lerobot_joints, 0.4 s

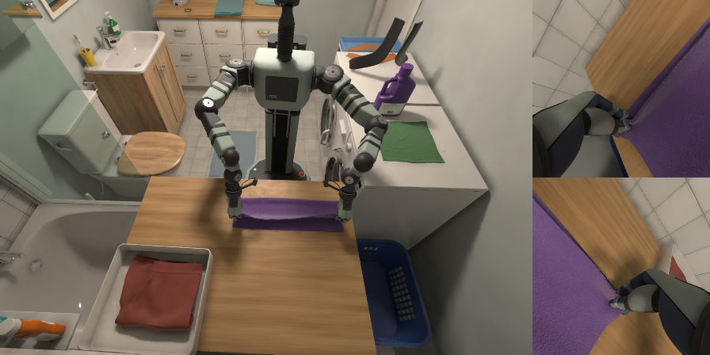R joints 94 17 67 64 50 7 -47, 639 -120 867, -13 -2 -99, 99 11 -13, 0, tips 13 36 105, 18 45 106, 3 43 106, -11 38 102. L joints 70 46 114 76 66 30 -68, 598 300 870, -12 -1 -99, -99 -10 12, 0, tips 10 -37 105, 19 -43 106, 3 -45 106, -11 -39 102. Torso joints 740. Base. Camera 1110 62 1821, -58 -8 -81, -13 99 0
{"right_j1.pos": 94.2, "right_j2.pos": 17.2, "right_j3.pos": 66.6, "right_j4.pos": 63.6, "right_j5.pos": 50.1, "right_j6.pos": 7.2, "right_j7.pos": -47.5, "right_grip.pos": 0, "right_thumb_x.pos": 13.0, "right_thumb_y.pos": 35.9, "right_thumb_z.pos": 105.4, "right_index_x.pos": 18.1, "right_index_y.pos": 44.8, "right_index_z.pos": 106.2, "right_middle_x.pos": 3.1, "right_middle_y.pos": 43.1, "right_middle_z.pos": 106.2, "right_ring_x.pos": -10.8, "right_ring_y.pos": 38.5, "right_ring_z.pos": 102.4, "left_j1.pos": 69.9, "left_j2.pos": 46.4, "left_j3.pos": 113.7, "left_j4.pos": 76.5, "left_j5.pos": 66.2, "left_j6.pos": 30.1, "left_j7.pos": -68.1, "left_grip.pos": 0, "left_thumb_x.pos": 10.4, "left_thumb_y.pos": -36.7, "left_thumb_z.pos": 104.9, "left_index_x.pos": 19.1, "left_index_y.pos": -43.4, "left_index_z.pos": 105.9, "left_middle_x.pos": 3.1, "left_middle_y.pos": -44.9, "left_middle_z.pos": 106.5, "left_ring_x.pos": -10.9, "left_ring_y.pos": -38.6, "left_ring_z.pos": 101.8, "t1.pos": 740.5, "forward.pos": 0.0, "left.pos": 0.0, "turn_left.pos": 0.0}

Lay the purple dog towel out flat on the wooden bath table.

{"right_j1.pos": 93.7, "right_j2.pos": 16.0, "right_j3.pos": 66.3, "right_j4.pos": 61.0, "right_j5.pos": 50.0, "right_j6.pos": 5.8, "right_j7.pos": -48.3, "right_grip.pos": 0, "right_thumb_x.pos": 19.5, "right_thumb_y.pos": 81.4, "right_thumb_z.pos": 73.2, "right_index_x.pos": 14.8, "right_index_y.pos": 15.9, "right_index_z.pos": 89.0, "right_middle_x.pos": 4.6, "right_middle_y.pos": 28.1, "right_middle_z.pos": 97.2, "right_ring_x.pos": -10.8, "right_ring_y.pos": 38.4, "right_ring_z.pos": 102.3, "left_j1.pos": 70.5, "left_j2.pos": 45.2, "left_j3.pos": 113.2, "left_j4.pos": 73.7, "left_j5.pos": 66.0, "left_j6.pos": 29.5, "left_j7.pos": -69.4, "left_grip.pos": 0, "left_thumb_x.pos": 20.2, "left_thumb_y.pos": -80.7, "left_thumb_z.pos": 74.1, "left_index_x.pos": 14.2, "left_index_y.pos": -14.2, "left_index_z.pos": 88.1, "left_middle_x.pos": 4.9, "left_middle_y.pos": -28.5, "left_middle_z.pos": 96.3, "left_ring_x.pos": -10.8, "left_ring_y.pos": -38.7, "left_ring_z.pos": 102.1, "t1.pos": 740.5, "forward.pos": 0.1, "left.pos": 0.0, "turn_left.pos": 0.0}
